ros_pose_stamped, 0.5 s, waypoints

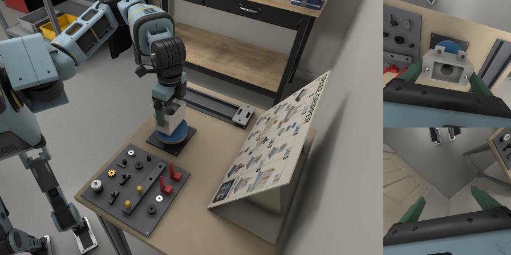R 429 -54 1186, 0 0 -100, 0 100 0, 110. L 237 559 968, 0 0 -100, -52 86 1, 100. Base. Camera 784 299 1554, -58 35 -74, 50 87 3
right_pose: {position: {x: 0.4287, y: -0.0542, z: 1.1861}, orientation: {x: 0.000, y: 1.000, z: 0.000, w: 0.000}}
right_gripper: {position: 0.1100}
left_pose: {position: {x: 0.2371, y: 0.5586, z: 0.9679}, orientation: {x: 0.269, y: -0.963, z: -0.003, w: 0.001}}
left_gripper: {position: 0.1000}
base: {forward: 0.0000, left: 0.0000, turn_left: 0.000}

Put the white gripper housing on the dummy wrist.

right_pose: {position: {x: 0.4286, y: -0.0545, z: 1.1861}, orientation: {x: 0.000, y: 1.000, z: 0.001, w: 0.000}}
left_pose: {position: {x: 0.2365, y: 0.5582, z: 0.9603}, orientation: {x: 0.269, y: -0.963, z: -0.003, w: 0.001}}
left_gripper: {position: 0.0890}
base: {forward: -0.0001, left: 0.0001, turn_left: 0.000}
